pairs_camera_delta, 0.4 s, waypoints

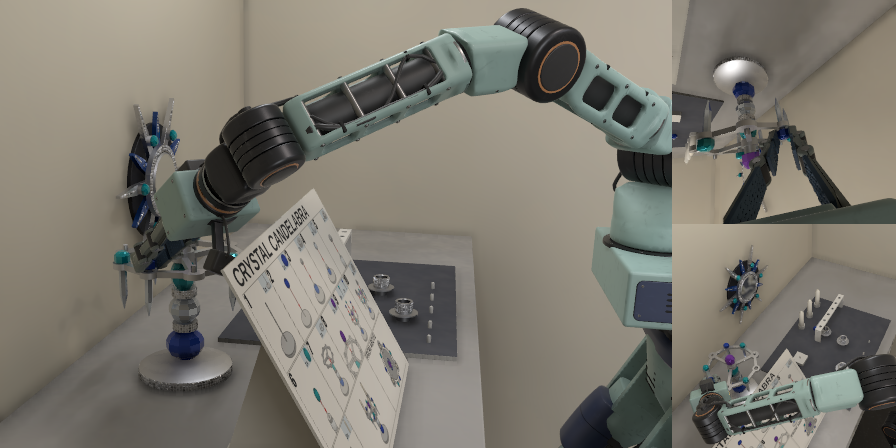R -233 41 960, -57 43 70, -74 11 -67, 18. Base. Camera 1268, 2 -97 -23

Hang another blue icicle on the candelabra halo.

position x=+0 y=-9 z=-2 grip=+16 | base forward=+0 left=+0 turn_left=+0.0
